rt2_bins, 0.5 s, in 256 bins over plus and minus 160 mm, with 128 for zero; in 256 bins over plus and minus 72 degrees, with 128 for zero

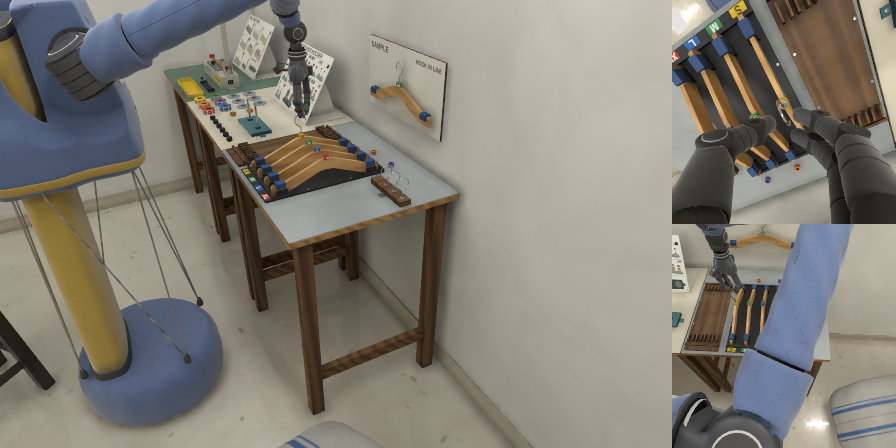R 720 -13 1019, 0 -1 -100, 50 87 -1, 20, tips 0 -22 177, 15 20 178, -15 21 178. Base. Camera 152 -1672 1651, 32 78 -54, 91 -40 -4

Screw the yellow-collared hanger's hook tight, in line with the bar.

0 128 134 128 128 128 216 221 128 128 128 128 128 128 128 128 128 128 128 128
